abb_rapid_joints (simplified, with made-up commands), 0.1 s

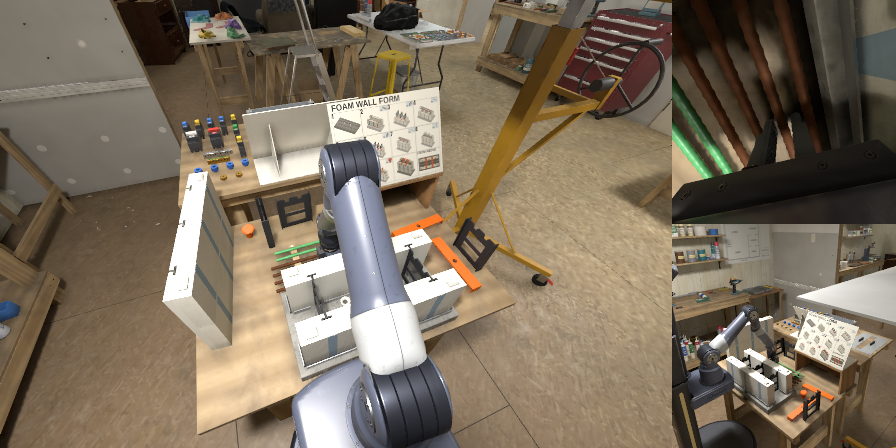R joints 6 63 84 0 33 85, 526 -46 23, 0 0 -100, -100 1 0, 21. Torso joints 475. Base. Head -20 47. Camera 16 126 821, 64 -24 -73, -35 -94 0
MoveAbsJ [5.6,62.5,84.3,-0.1,33.2,84.9], v10, fine, tool0;
g_MoveTo 20.5;
Set_torso [475.3];
Set_base [0.0,0.0,0.0];
Set_head [-20.4,46.9];

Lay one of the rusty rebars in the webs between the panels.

MoveAbsJ [5.6,62.7,84.2,-0.2,33.2,85.0], v10, fine, tool0;
g_MoveTo 1.2;
Set_base [-0.2,0.0,0.0];
